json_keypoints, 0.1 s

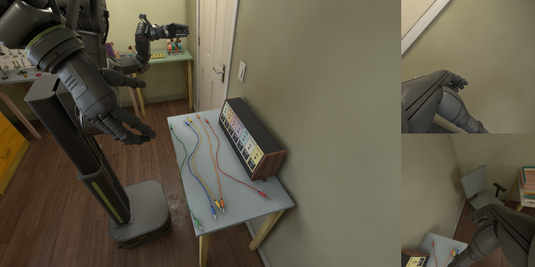R 224 -513 675, 69 26 -67, -9 -90 -44, 81, tips 13 -10 103, 18 89 104, 3 90 105, -11 90 102, -24 88 86. L 444 96 634, 26 -97 -1, -95 -25 -17, 81, tips 13 10 103, 18 -89 104, 3 -89 105, -11 -90 102, -24 -88 86. Base. Camera 223 -780 851, 26 68 -68, 94 -35 1
{"right": {"points": [141.1, -544.6, 755.4, 228.4, -468.2, 696.5, 219.6, -558.3, 652.6], "thumb": [12.5, -10.4, 103.3], "index": [17.8, 89.0, 104.3], "middle": [3.3, 89.6, 105.3], "ring": [-10.6, 89.9, 102.2], "little": [-23.6, 87.9, 85.8]}, "left": {"points": [413.4, 212.3, 635.1, 396.3, 83.7, 625.8, 492.2, 109.0, 642.5], "thumb": [12.6, 10.3, 103.3], "index": [17.8, -89.0, 104.3], "middle": [3.4, -89.5, 105.3], "ring": [-10.6, -90.1, 102.1], "little": [-23.6, -87.9, 85.7]}, "base": [0.0, 0.0, 0.000]}

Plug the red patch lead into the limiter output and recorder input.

{"right": {"points": [139.7, -544.8, 755.6, 227.1, -468.5, 696.7, 218.4, -558.7, 652.9]}, "left": {"points": [412.1, 212.1, 635.5, 395.0, 83.4, 626.3, 490.9, 108.8, 643.3]}, "base": [18.5, -40.3, -0.037]}
